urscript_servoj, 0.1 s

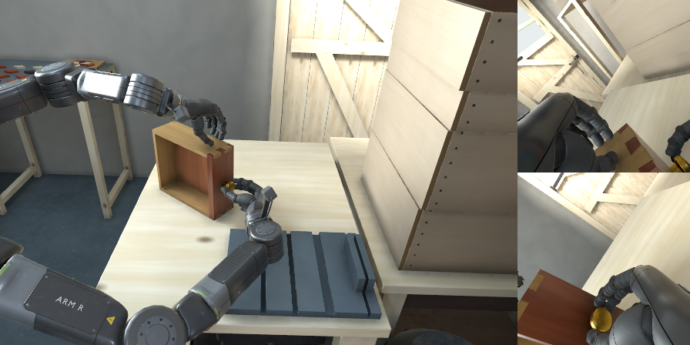R joints 50 43 -41 68 138 -52 14, 594 -184 103, -17 99 0, 98 16 -15, 29, tips 16 25 124, 25 69 126, 6 70 126, -10 41 58, -22 40 53. L joints 104 -2 -84 76 43 -84 77, 593 -118 220, 34 -1 -94, -94 2 -34, 14, tips 15 -33 124, 21 -62 125, 4 -61 125, -13 -62 122, -28 -64 109. Torso joints 262. Base. Camera 96 -798 642, 59 61 -53, 73 -68 4
servoj([0.8813, 0.7461, -0.7171, 1.1949, 2.4022, -0.9037, 0.2421]) # right
rq_move(179) # right
set_thumb([0.016, 0.025, 0.124]) # right
set_index([0.025, 0.069, 0.126]) # right
set_middle([0.006, 0.070, 0.126]) # right
set_ring([-0.010, 0.041, 0.058]) # right
set_little([-0.022, 0.040, 0.053]) # right
servoj([1.8195, -0.0306, -1.4739, 1.3285, 0.7579, -1.4645, 1.3483]) # left
rq_move(218) # left
set_thumb([0.015, -0.033, 0.124]) # left
set_index([0.021, -0.062, 0.125]) # left
set_middle([0.004, -0.061, 0.125]) # left
set_ring([-0.013, -0.062, 0.122]) # left
set_little([-0.028, -0.064, 0.109]) # left
set_torso([0.262])
set_base([0.000, 0.000, 0.0000])

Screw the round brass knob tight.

servoj([0.8251, 0.6939, -0.6227, 1.1571, 2.4403, -0.9322, 0.0459]) # right
set_middle([0.006, 0.068, 0.126]) # right
set_ring([-0.010, 0.041, 0.059]) # right
set_little([-0.021, 0.040, 0.053]) # right
servoj([1.8145, -0.0309, -1.4787, 1.3284, 0.7571, -1.4619, 1.3479]) # left
rq_move(204) # left
set_thumb([0.015, -0.026, 0.126]) # left
